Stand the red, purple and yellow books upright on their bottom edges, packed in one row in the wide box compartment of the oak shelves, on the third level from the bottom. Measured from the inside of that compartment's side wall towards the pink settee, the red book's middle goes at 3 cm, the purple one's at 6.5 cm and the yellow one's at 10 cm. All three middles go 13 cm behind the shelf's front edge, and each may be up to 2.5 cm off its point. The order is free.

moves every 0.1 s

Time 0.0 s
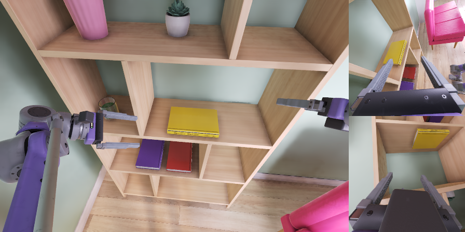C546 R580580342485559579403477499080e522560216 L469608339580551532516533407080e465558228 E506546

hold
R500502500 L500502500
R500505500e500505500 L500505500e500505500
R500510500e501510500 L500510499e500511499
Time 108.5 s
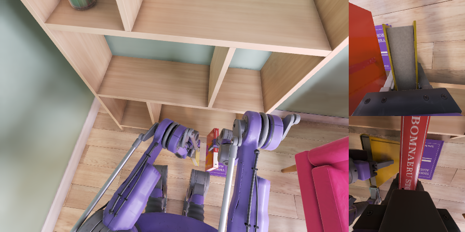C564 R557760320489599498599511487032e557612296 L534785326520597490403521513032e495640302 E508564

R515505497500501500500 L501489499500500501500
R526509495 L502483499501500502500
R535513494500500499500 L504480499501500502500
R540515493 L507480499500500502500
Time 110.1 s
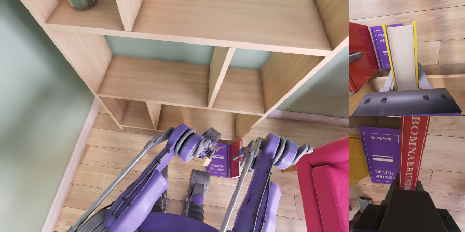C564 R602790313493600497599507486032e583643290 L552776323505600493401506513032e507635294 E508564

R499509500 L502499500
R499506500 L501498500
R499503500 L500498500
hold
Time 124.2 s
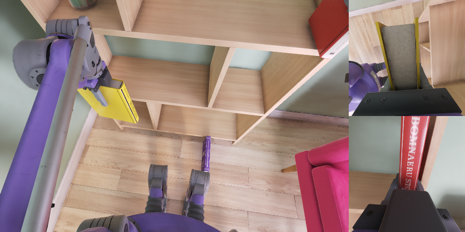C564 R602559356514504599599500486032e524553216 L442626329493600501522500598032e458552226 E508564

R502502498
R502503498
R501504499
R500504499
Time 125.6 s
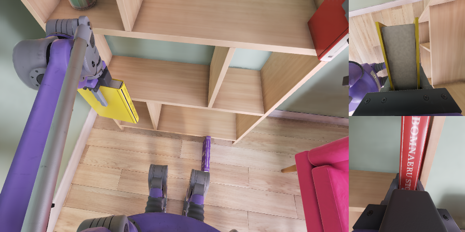C564 R603561355514503599599500486040e524553216 L442626329493600501522500598032e458552226 E508564

R500500500
hold
hold
R499501494501500500500
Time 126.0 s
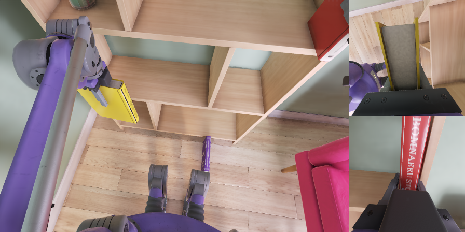C564 R603561355514503599599500486039e524553216 L442626329493600501522500597032e458552226 E508564

R498503484503500500500
R497504474505500499500
R496505468507500499500
R495506467507500499500
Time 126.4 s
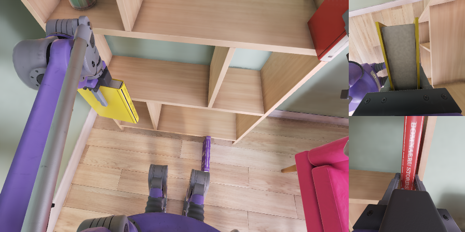C564 R601563347514498599599500486039e518555212 L442626329493600501522500598032e458552226 E508564

R496506470506500499500
R495505476504500500500
R491502484502500500500
R488500492
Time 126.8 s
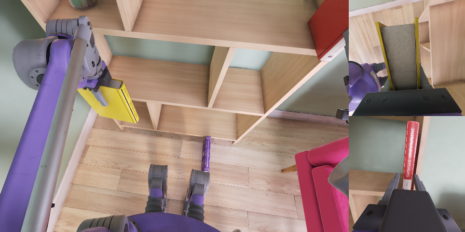C564 R599565336514490598599500486039e510557208 L442626329493600501522500598032e458552226 E508564

R487500500
R490500507
R496500511
R501500516
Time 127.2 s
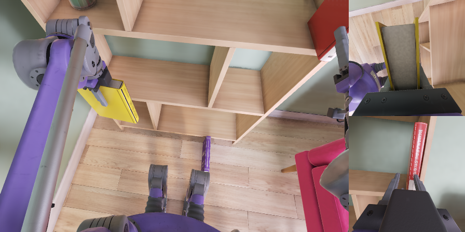C564 R594565337514490598599500486039e511558204 L442626329493600501522500597032e458552226 E508564

R503500521
R504500525
R504500526
R504500526
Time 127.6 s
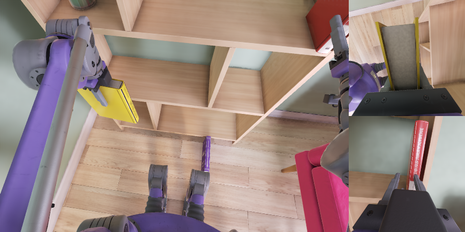C564 R596565347514490598599500486039e519555208 L442626329493600501522500598032e458552226 E508564

R504500525
R504500525
R504501525
R503501522
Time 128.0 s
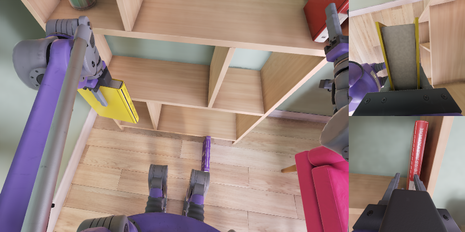C564 R597565358514489598599500486039e527553215 L442626329493600501522500598032e458552226 E508564

R502500515
R501500503
R498500489
R497500483
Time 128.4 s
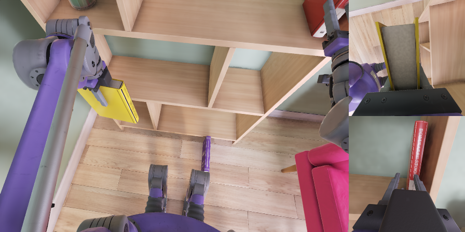C564 R597565360514490598599500486039e527552216 L442626329493600501522500598032e458552226 E508564

R499499489
hold
hold
hold
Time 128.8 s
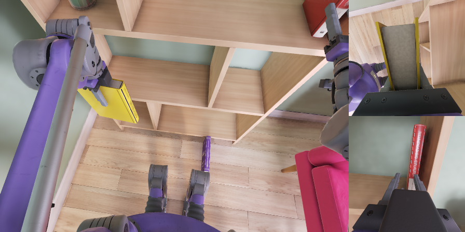C564 R597565357514490598599500486039e526553214 L442626329493600501522500598032e458552226 E508564

R497500493500500500531
R493502485
R489512476498499500500
R487525471495499501500
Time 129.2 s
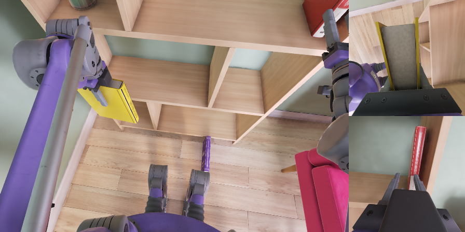C564 R594567351514491599599500486039e522554209 L442626329493600501522500598032e458552226 E508564

R488539476491498502500
R491549485489498503500
R494554490488498503500
R494556492487497502500
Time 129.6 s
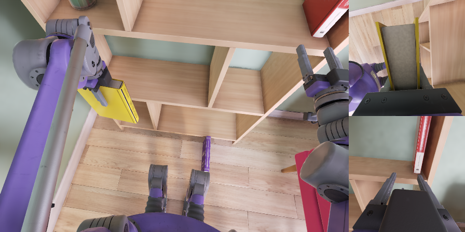C564 R590587343511506599599501489067e518555205 L442626329493600501522500597032e458552226 E508564

R493556493486497502500
R493556495486498503500
R493556496486498503500
R493555496486497502500
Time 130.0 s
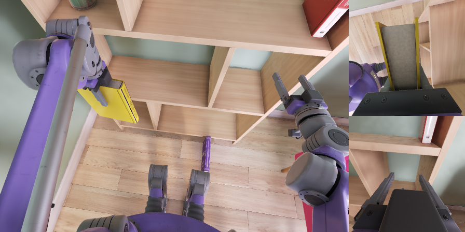C564 R587612341507525596600503492070e521554209 L442626329494600501522500598032e458552226 E508564

R493555497486497502500
R493556497486497503500
R492556497485498503500
R492555497485498502500
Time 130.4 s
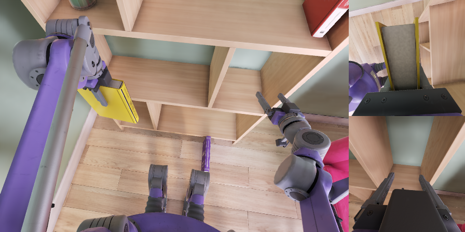C564 R584636340502544590600506495070e529552217 L442626329493600501522500597032e458552226 E508564

R492555497485498502500
R491555496485498502500
R491555496485498502500
R490555496485498502500
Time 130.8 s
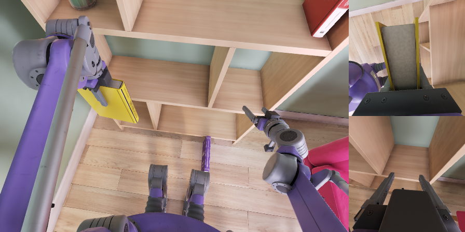C564 R580660338498562578600507497070e539553231 L442626329494600501522500597032e458552226 E508564

R490555496485499502500
R490554496484499502500
R489553496484499501500
R489553496485500501500
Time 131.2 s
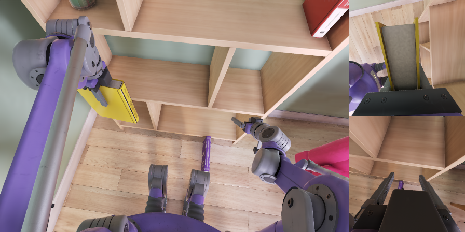C564 R575684337495578563600509496070e548558248 L442626329493600501522500597032e458552226 E508564

R489554495485500501500
R488553495484500501500
R487553495484500500500
R487552494485500500500
